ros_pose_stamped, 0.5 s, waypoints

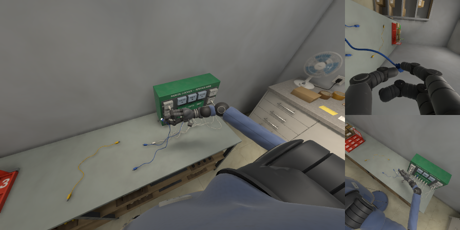R 588 -193 368, 26 96 -10, -3 11 99, 0, tips 0 -22 168, 15 4 172, -15 -25 119. Base. Head -24 47. Camera 127 -41 926, 62 -27 -73, -40 -92 0
pose: {position: {x: 0.5883, y: -0.1926, z: 0.3675}, orientation: {x: 0.079, y: 0.739, z: 0.661, w: 0.108}}
gripper: {position: 0.0000}
thumb: {thumb_x: 0.0000, thumb_y: -0.0217, thumb_z: 0.1678}
index: {index_x: 0.0152, index_y: 0.0036, index_z: 0.1722}
middle: {middle_x: -0.0152, middle_y: -0.0254, middle_z: 0.1192}
base: {forward: 0.0000, left: 0.0000, turn_left: 0.000}
head: {pan: -0.412, tilt: 0.819}

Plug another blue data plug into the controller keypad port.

pose: {position: {x: 0.6109, y: -0.3767, z: 0.2910}, orientation: {x: 0.287, y: 0.662, z: 0.688, w: 0.074}}
gripper: {position: 0.0003}
thumb: {thumb_x: 0.0000, thumb_y: -0.0097, thumb_z: 0.1622}
index: {index_x: 0.0152, index_y: -0.0114, index_z: 0.1635}
middle: {middle_x: -0.0152, middle_y: -0.0254, middle_z: 0.1194}
base: {forward: 0.0001, left: 0.0000, turn_left: 0.000}
